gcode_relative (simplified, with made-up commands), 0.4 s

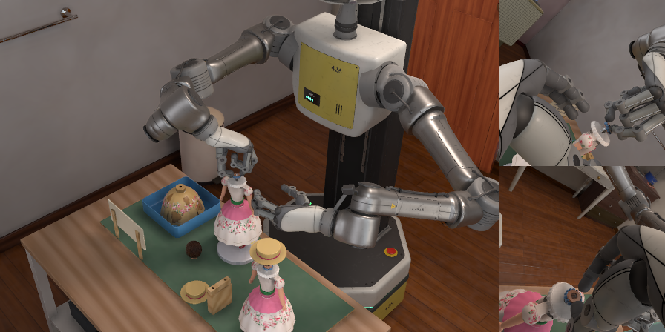R 608 117 266, 5 13 -99, -79 61 4, 5, tips 17 36 122, 19 65 123, 7 49 68, -11 47 61. L 591 219 262, -29 -95 -7, -96 29 0, 58, tips 13 -14 133, 26 -88 135, 7 -88 135, -11 -43 71. Base. Camera 1463 1016 1239, -56 -56 -61, -70 71 -1

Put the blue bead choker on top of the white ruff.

T1 G91 G1 X-0.4 Y-0.3 Z-8.6 A0.0 B0.0 C0.0 S0.0
T1 M100 (thumb) 1.0 1.4 -0.5
T2 G91 G1 X0.0 Y0.0 Z0.0 A0.0 B0.0 C0.0 S58.0
